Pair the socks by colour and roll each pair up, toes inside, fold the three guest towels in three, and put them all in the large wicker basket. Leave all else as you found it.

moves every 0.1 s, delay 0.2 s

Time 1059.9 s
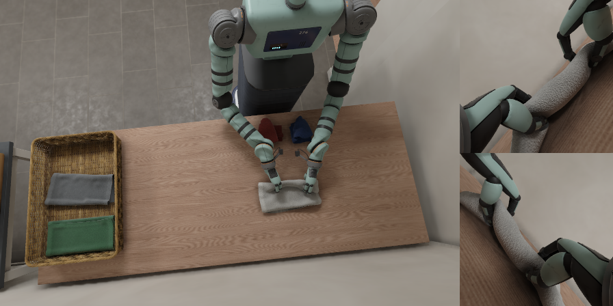C578 R553790272516586451526448419005t514531604i518548605m504549604e490759368 L585789271493585449512552585005t515467603i517451605m503449604e620759382

R499498503504500501500t500500499i499500500m500502500 L500497504504500499500t498501500i501500500m500499500
R499497503503500501500t499494500i500505500m500506500 L500497505503500500500t498507501i500495501m500497501
R500497503502500501500t499496500i500504500m500503500 L500497505503500500500i500496501m500498501
R500497504503500501500t500492501i501508500m500507501 L501497505503500500500t498509500i500492500m500495500e507497497
R499497504503500501500t500496500i500505500m500503500 L501497505503501499500t498506500i500497500m500498500e510496496
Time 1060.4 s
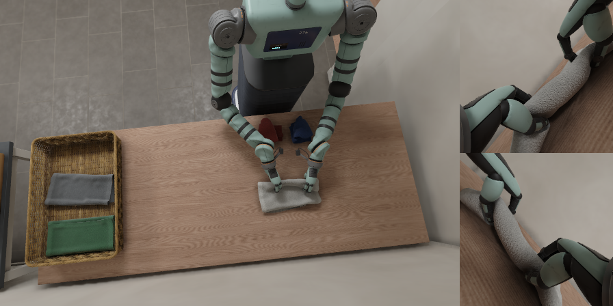C578 R552789273514589456527454416012t513527604i517551605m504552605e489758367 L585789273493589454512546588012t514472604i518448605m504447605e621759381

R499497504502500501500t500493500i500507500m500507500 L500497507503501499500t499510500i500494500m500492500e508497498
R499497505502500501500t500499500i500501500m500502500 L500497509503500500500t499506500i500499500m500496500e508499500
R498497506502500501500t500494500i500505500m500506500 L500497510502500500500t500510499i500494500m500491500
R498497507503500501500t500498500i500502500m500502500 L501497511502500500500t500505499i500498500m500499500
R498496507t500494500i500506500m500506500 L502497511503500500500t500508499i500494500m500496500
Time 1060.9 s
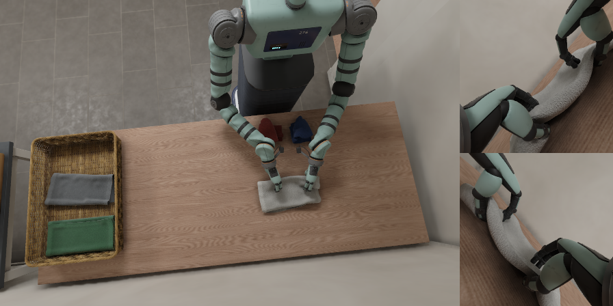C578 R552789276512591460528459413025t513520604i518558605m503558605e488758367 L586788277494591460513541590029t512482605i518442606m504440605e626758382

R498497507502500500500t500498500i500502500m500502500 L502497510t500501500m500499500
R497496507502500500500t500495500i500505500m500505500 L502496508502500499500t501501501i500495500m500496500
R496495506502500501500t500498500i500502500m500502500 L503494507i500496500
R494491505t500495500i500504500m500504500 L506491506502500500500t501501501i500497500m500497500
R492486504501500501500t500498500i500502500m500502500 L508487506502500500500t500501500i500498500m500498500
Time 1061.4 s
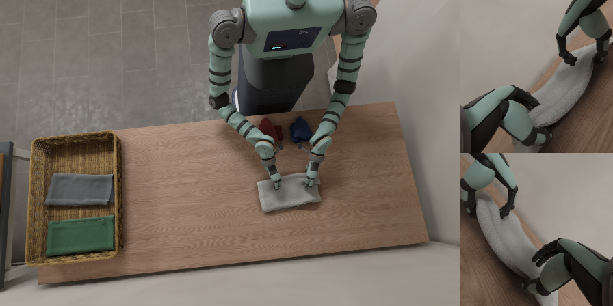C578 R550787279511593464529463412037t512515604i518564605m503564605e486758368 L587787282495593463513537592041t512488604i518435606m504435605e628759385

R490482504502500500500t500497500i500503500m500503500e489496497 L510482505t500501500i500498500m500498500
R488481504502500500500e488495497 L511480505501500500500
R489483503e491497498 L510483504
R492487502e494498498 L507487502501500500500
R496493502e497499498 L504492501
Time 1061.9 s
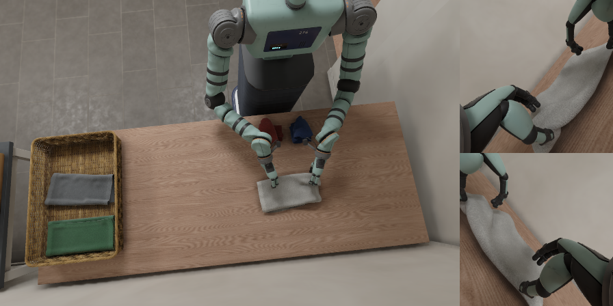C578 R545780281511594467529465411044t512511604i518568605m503568605e481757368 L592779285495594466513535593045t513489605i518432606m503432605e633758386

R499496501
hold
hold
R500500499503501501500t500498500i500502500m500502500 L498500503502496499500t500502500i500499500m500499500
R500502497506501502500 L496502505505492499500t500503500i500498500m500498500
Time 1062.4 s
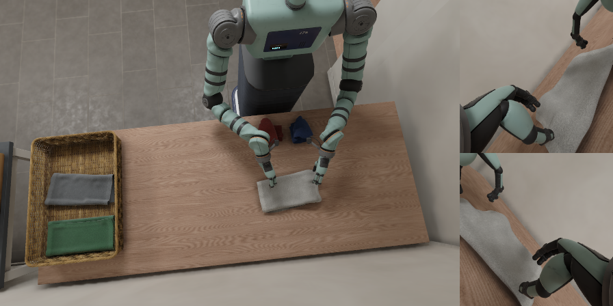C578 R544777281511594467529466411044t512511604i518568605m503568605e480757368 L593777285495594467513534593045t513489605i518432606m503432605e634758385

R500503496508501502500t501496500i500504500m500504500 L495504507507488499500i500497500m500497500
R500505495509501503500t501498500i500502500m500502500 L494506508508486499500t500502500e479502496
R500506495507501503500t500496500i500504500m500503500 L494507508508487500500t500502500e488498494
R500507496506501502500t500497500 L496507507506489500500e494497494
R500507498i500502500m500502500 L497508506503493500500e498498496
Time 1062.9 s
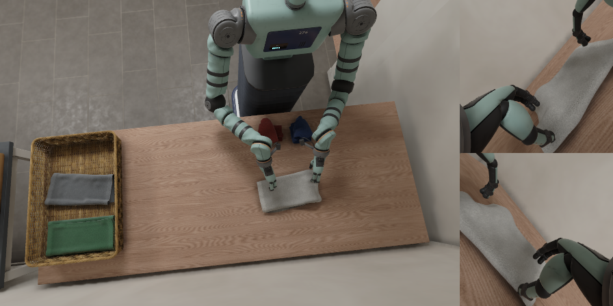C578 R543781279505598480528480406051t513508604i518572605m503572605e484754362 L591781288501598479493521597051t513492605i518429606m503429605e624760384

R500508500t500499500i500499500m501500500 L499509503501497500500t500499500e503499497
R500511501499500500500t500501500i500499500m500499500 L500511502499499499500t500495500i500502500m500502500e508498498
R500512502497500499500t500502500i500497500m500498500 L500512502497500499500t500498500e509499501
R500511502496500499500t500505500 L500511502496500500500t500497500
R500509502497500499500t500502500m500498500 L500509502496500500500t500493499i500505499m500504499
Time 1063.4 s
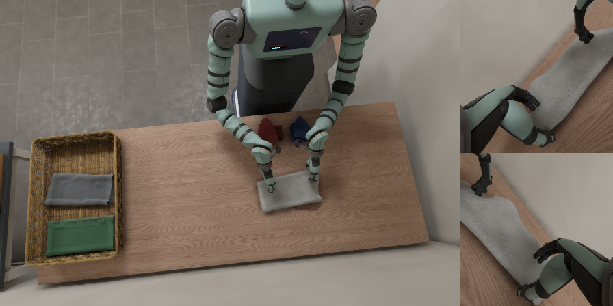C578 R543787278505598482528481406053t513506604i518572605m503572605e484754363 L590787290504598480487521597048t513490605i518430606m503430605e626759384

R500504501t500503500i500498500 L500505501t500500499i500501500m500501500
R500501500499500500500t500507500i500494500m500497500 L500502500499500500500t500495500i500504500m500503500
R500500499499500500500t500503500i500496500m500496500 L500500499t500499500
R501500499t500504500i500497500m500498500 L501499499t500497500i500502500m500501500
R501499498t500501500i500498500m500498500 L501499498499500500500t500492499i500506499m500503499
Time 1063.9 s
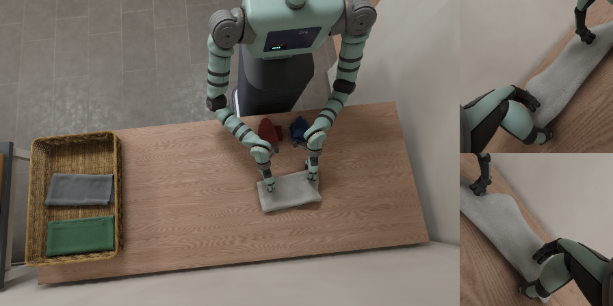C578 R543790278506597478528478407043t513513605i518567605m503569605e484755364 L590790290504597476486525596040t513486604i518433605m503433605e627760385

R501498498t500502500 L500499498t500497500i500505500m500505500
R500498498499500500500t500509499i500494500m500497500 L500499499
R500499499498500499500t501515497i500490498m500495499 L500499499499500500500t500499501i500504501m500504501
R500499499497500499500t501516497i500489498m500493499 L500499499497500499500t500499500i500502500m500501500
R501498499496500499500t501513497i500490498m500493499 L500499499496500499500t501491499i500506499m500502499
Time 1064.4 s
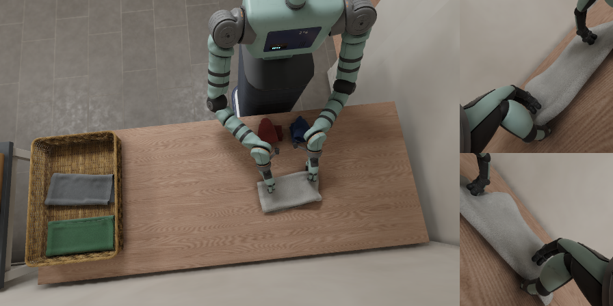C578 R544790276507597477528476407031t513520604i518561605m503565605e484755363 L590790288504597474487526596031t513482604i518438605m503438605e627759384

R501498499495500499500t500509498i500493499m500494499 L501499500495500499500t501484496i500510497m500505498
R501499499494500498500t500506498i499494499m500495499 L500499500495500499500t501484496i500510498m500505499
R500499500494500498500t500505499i499495499m500495499 L500499500495500500500t501488497i500509498m500505499
R500499500494500498500t500505499i500495499m500496500 L500499500495500500500m500504500
R500499500495500499500i500495499 L500499500496501499500t500495499i500506499m500504500
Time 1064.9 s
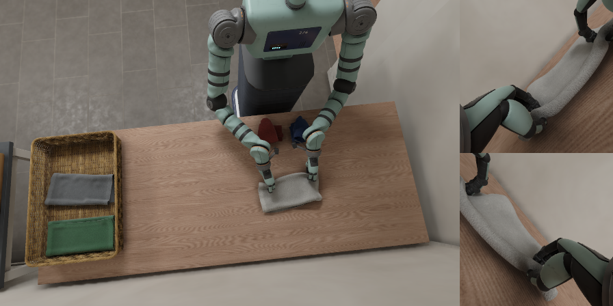C578 R544790275509594468527467410009t514533601i517551603m504556604e484757366 L590790287505594466487535593009t514467601i518447604m504443604e628760386

R500499500496500499500t501505499i500494499m500497500 L500500500496500499500t500495499i499506499
R500499500496500499500t500505499m500496500 L500500500496500500500t500494498i499507498m500504499
R500500500496500499500t500506498i500493498 L500499500497500500500t500493498i499507498m500504499
R500500500497500499500t500507498i500492498m500496499 L500499500497500500500i500508498
R500499500497500499500 L500500501497500499500
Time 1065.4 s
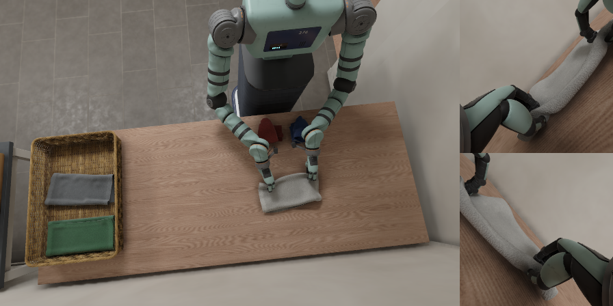C578 R544790275511591460526458413005t514534602i517551604m503553604e484758368 L591790287506591459487541590005t513466602i517449604m503448604e628761387

R500499501497500499500 L501500501497500499500t501493498m500503500
R500500501497500499500t500508498i499492497m500496499 L500500500497500500500t501492497i500508497
R500500500497500499500 L500500500497500500500i500509497m500503499
R500500500i499491497 L500500500497500500500m500503499
R500500501498500500500t501508497m500496499 L500500500498500500500i499509497
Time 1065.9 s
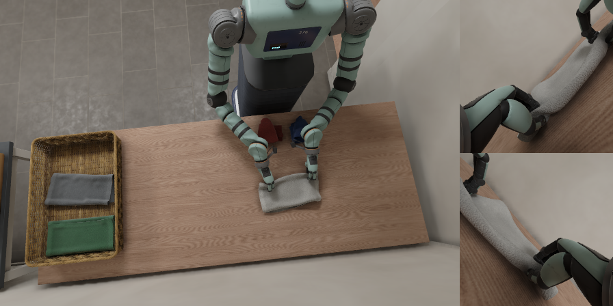C578 R544790274513588455525453415004t514534602i517551605m503552605e484759370 L591790287507588454488547588003t514465602i518449605m503449604e628761389

Ri500490497 L500500500
Rt501508497
Rt501509497m501495498 Lt501492497m500503499
hold
Ri500490496
Li500509497
R501500500 Lt501491497
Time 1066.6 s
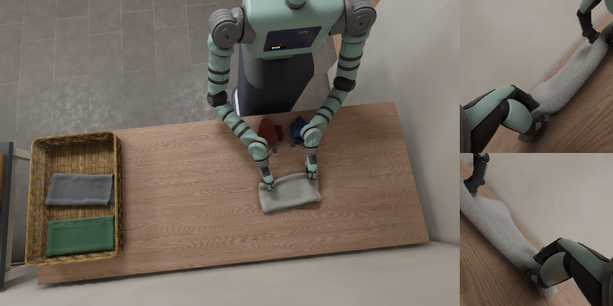C578 R544791274513588454525452416004t514534602i518550605m504551605e485760371 L591790287507587452488548587003t514465602i518449605m503450604e628761389

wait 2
R500496500500499500500 L501497500i499510497
R500493500 L501494499
R500489500500499499500 L501490498
R500486500500499499500 L501486498m500503499
R499484500499499500500 L501483498t501490496e504496494
R499483500499499500500 L501483497
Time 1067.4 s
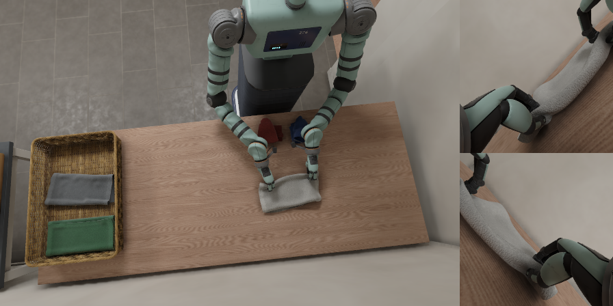C578 R544788274515588454526452416004t514534602i518550605m504551605e483759370 L591788286507588452488548587002t513465602i517450605m503451604e628761388

R501482499 L501483495
R501482498e497493491 L502482494500501500500
R501481496 L502481493500502500500i500510496
R502480494501501500500 L503480492500503500500
R502480494501502500500 L503480491500503500500
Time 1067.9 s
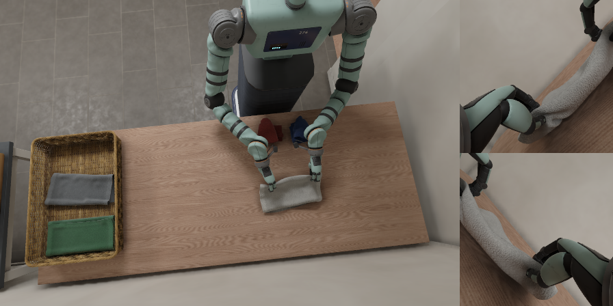C578 R545779273515587454527451417004t514534602i518550605m504551605e481756366 L592779283506588452489548587001t513465602i517450605m503451604e630758384

R502479493 L503479490500503500500
R502478494501502501500 L502478490501503500500
R501477494 L501478491501503500500
R501477495501502500500 L501477491501503500500e505488484
R500476495502502500500 L501475491502502500500e505486483
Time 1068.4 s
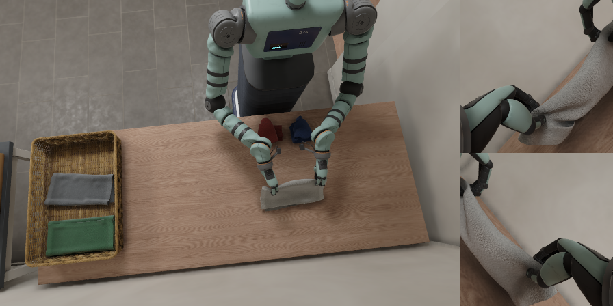C578 R546768269513588455524453415004t514534603i518550605m504551605e484753361 L593768277503588453494547588001t514465602i518451605m503452604e633753378

R500475495503502501500 L501475491503502500500
R500474495503502501500 L501474491503502500500
R500474497503502501500 L501474494503502500500
R501473499502502501500t500510496 L500473496503502500500
R500473500502502500500 L499473499
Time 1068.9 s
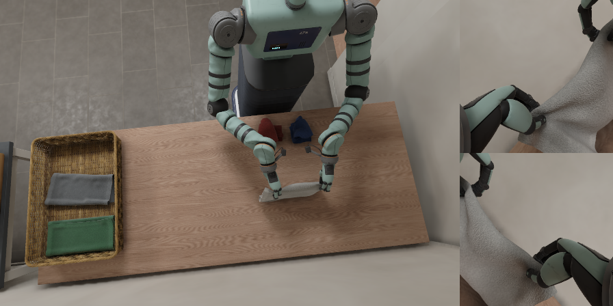C578 R546755266510591459522458412004t514534603i518550605m504551605e487748354 L594755272502590457498543590001t514465602i518451605m503452604e634746369

R499472502e504490489 L500472501501501500500
R499472504501501501500e503490490 L499472503502501500500
R499472505501501501500 L499472504
R498472506501501500500 L498472505501500500500
R498472508501501500500 L498472507501500500500
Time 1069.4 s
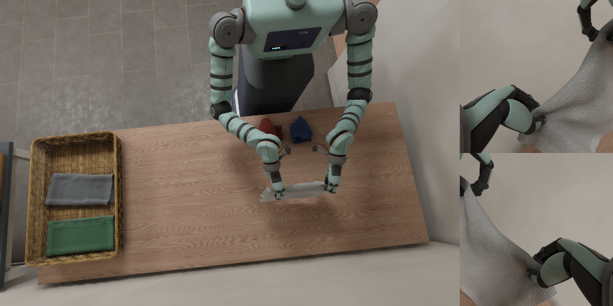C578 R545741266508592462520461410004t514534603i518550605m504551605e490743350 L593741271500592461500539592001t514465602i518451605m503452604e633741364

R499477508 L499477507
R499483506 L499483506e501492494
R499490504 L499490504501500500500e502494496
Le500498498
hold
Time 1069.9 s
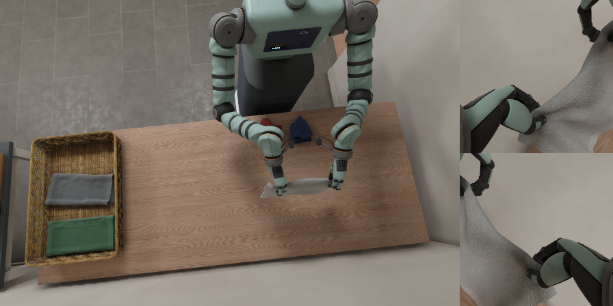C578 R545729269508592463519462410004t514534603i518550605m504551605e493741347 L593729274500593462500538593001t514465602i518451605m503452604e632738361

hold
hold
hold
hold
hold
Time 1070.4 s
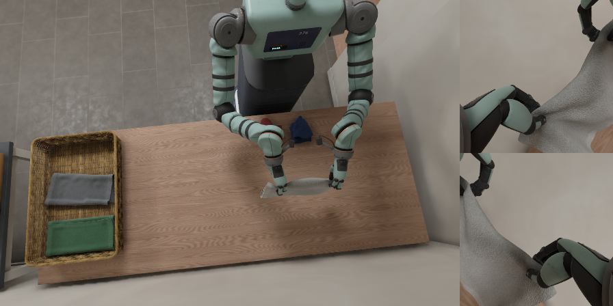C578 R545729269508592463519462409004t514534603i518550605m504551605e493741347 L593729274500593463500537593001t514465602i518451605m503452604e632738360

hold
hold
hold
hold
hold
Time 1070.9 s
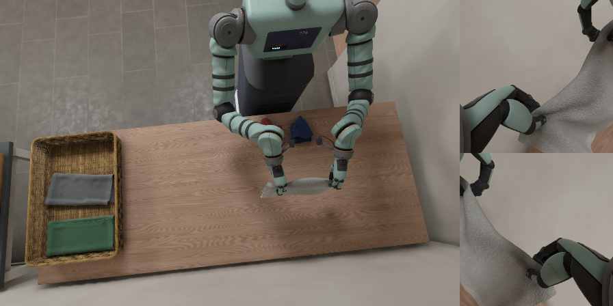C578 R545729269508592463519462409004t514534603i518550605m504551605e493741347 L593729274500593463500537593001t514465602i518451605m503452604e632738361

hold
hold
hold
hold
hold
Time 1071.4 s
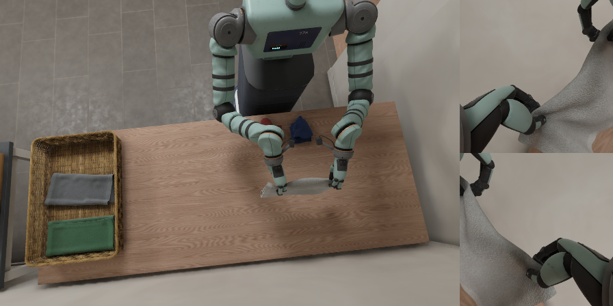C578 R545729269508592463519462409004t514534603i518550605m504551605e493741347 L593729274500593463500537593001t514465602i518451605m503452604e632738361

R500498499499499500500 L500498499498502500500
R500497496498499500500 L501497496497504500500
R499496494496499499500 L502496494496505500500
R499495492495499499500 L502496492495506500500
R500496491495499499500 L502496491494507501500
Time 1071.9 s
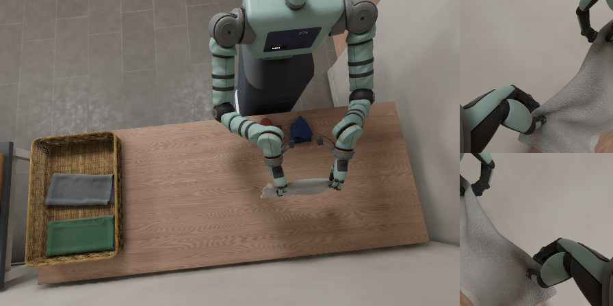C578 R545729268509592461520460410004t514534603i518550605m504551605e492741347 L593729272499592460504540592001t514465602i518451605m503452604e634737361

R500496491494499499500 L502495491494507501500
R499495491494499499500 L503495491494507501500
R499496491495499499500 L503495491494507501500
R500497493495499499500 L503496493495505501500
R500497496496499499500 L502497496496504501500
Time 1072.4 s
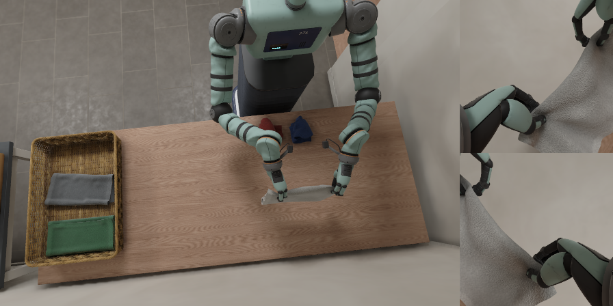C578 R545727261511587452520451415004t514534602i518550605m504551605e489739346 L594727266492587451515550586001t514465602i518451605m503452604e640735361

R499497498 L501497499
hold
hold
hold
hold
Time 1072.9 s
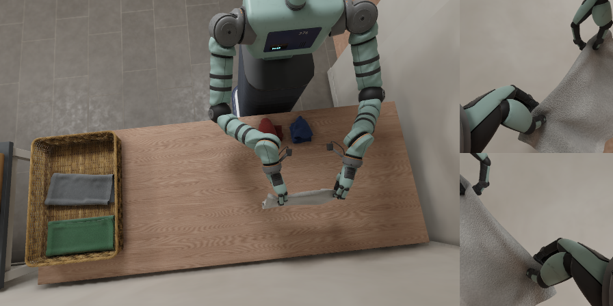C578 R545727259513585449521447418004t514534602i518550605m504551605e489739346 L595726264489585448518553583001t514465602i518450605m503452604e641734362

hold
hold
hold
hold
hold
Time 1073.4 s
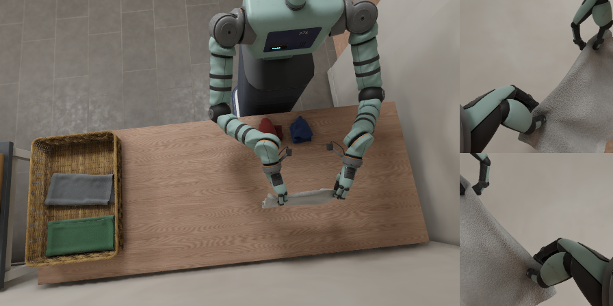C578 R545727259513585449521447418004t514534602i518550605m504551605e489739346 L595726264489585448518553583001t514465602i518450605m503452604e641734362

hold
hold
hold
hold
hold
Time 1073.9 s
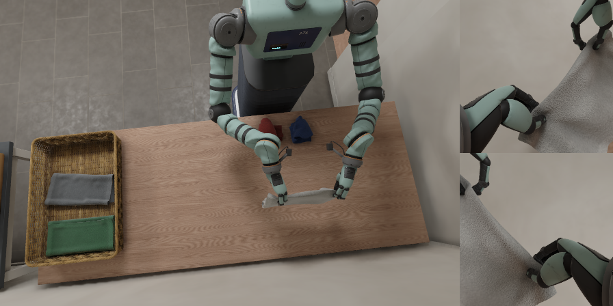C578 R545727259513585449521447418004t514534602i518550605m504551605e489739346 L595726264489585448518553583001t514465602i518450605m503452604e641734362

hold
hold
hold
hold
hold
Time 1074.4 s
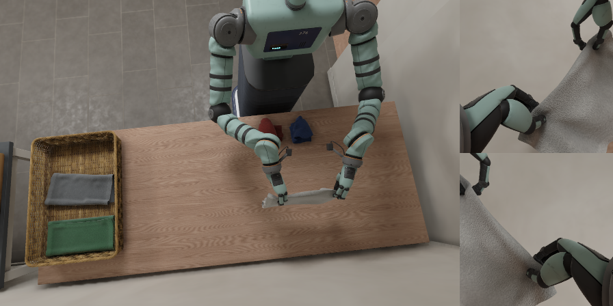C578 R545727259513585449521447418004t514534602i518550605m504551605e489739346 L595726264489585448518553583001t514465602i518450605m503452604e641734362

B500499500
B500495500
B500490500
L497498501 B500485500
B500480500
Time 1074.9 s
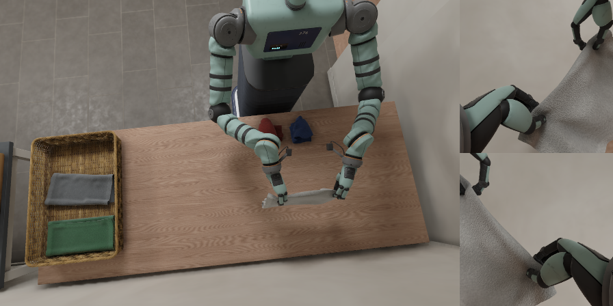C578 R544726259512585449521447418004t514534602i518550605m504551605e487739346 L594726264489584448518554583001t514465602i518450605m503452604e639734361

B500475500
B500470499
B500466499
B501461500
B501457500
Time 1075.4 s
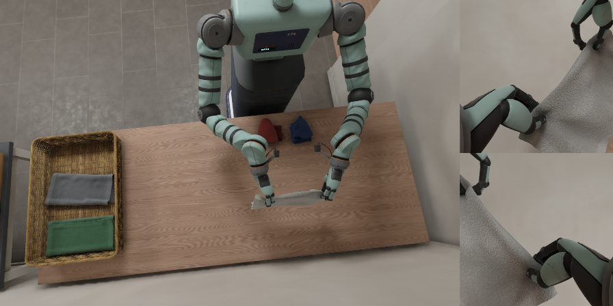C578 R530727258512585449521447418004t514534602i518550605m504551605e472739344 L580726263489585448518553583001t514465602i518450605m503452604e624734360

B500453500
B500450499
B500446499
B500443499
B501440500
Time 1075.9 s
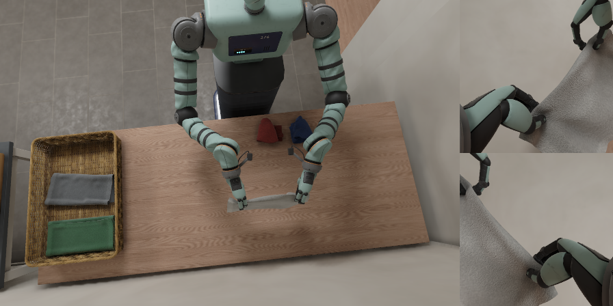C578 R504727255512585449521447418004t514534602i518550605m504551605e445739341 L554726260489584448518553582001t514465602i518450605m503452604e597734356

B501437500
B500435499
B500433499
B501431499
B501429499
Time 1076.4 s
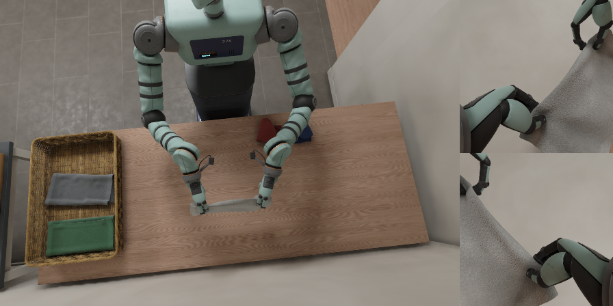C578 R469727251512585449520447417004t514534602i518550605m504551605e410739337 L519727255489585448519553582001t514465602i518450605m503452604e562734352

B500428499
B500428500
B501427500
B501427499
B500427499
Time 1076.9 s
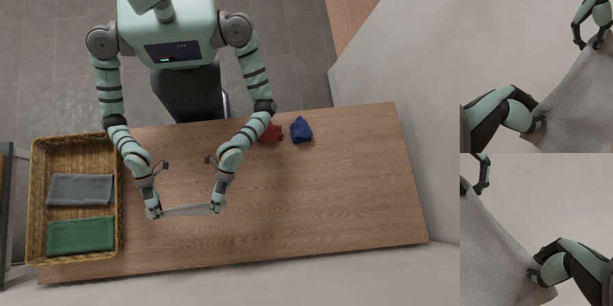C578 R429727246512585449520447417004t514534602i518550605m504551605e370739333 L479726251489585448519553582001t514465602i518450605m503452604e522734348

B500428499
B500429499
B500430499
B501432499
B501434500
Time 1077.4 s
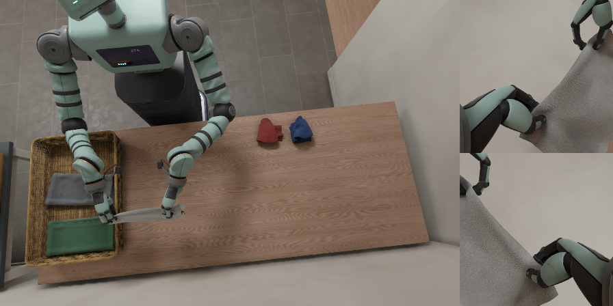C578 R388727242512585449520447417004t514534602i518550605m504551605e329739329 L438726247488585448519553582001t514465602i518450605m503452604e482734343

B500436500
B500439499
B501442499
B501444500
B500448500
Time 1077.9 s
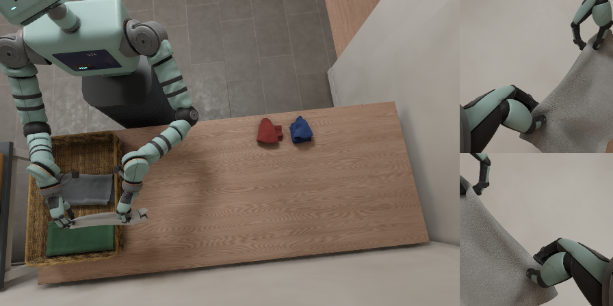C578 R352727238512585449520447417004t514534602i518550605m504551605e294739325 L402726243488585448519553582001t514465602i518450605m503452604e447734339

B500452499
B500456499
B500460500
B500464500
B500468500
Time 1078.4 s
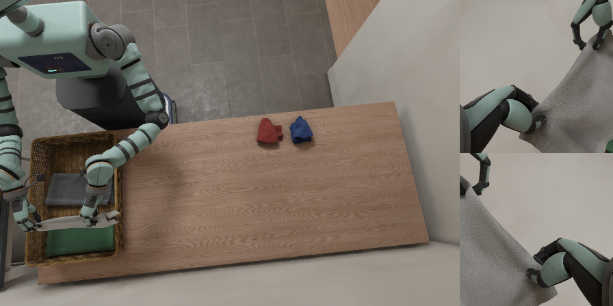C578 R324727236512585449519447417004t514534602i518550605m504551605e268739323 L374726240488585448520553582001t514465602i518450605m503452604e421734336

B500473500
B501478499
B501483499
B500488500
B500493500
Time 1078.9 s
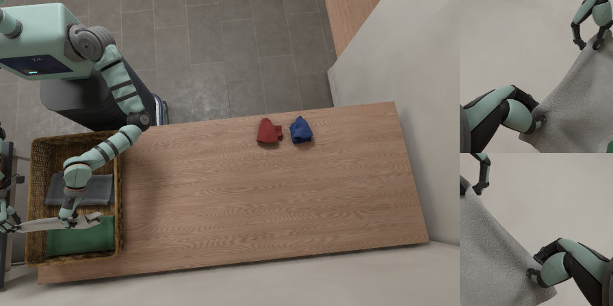C578 R309727234512585449519447417004t514534602i518550605m504551605e254739321 L359726238488585448520553582001t514465602i518450605m503452604e406734335

hold
hold
hold
hold
hold
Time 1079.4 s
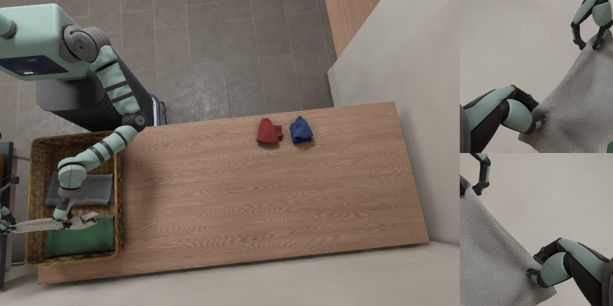C578 R307727234512585449519447417004t514534602i518550605m504551605e252739321 L357726238488585448520553582001t514465602i518450605m503452604e405734335

hold
hold
hold
hold
hold
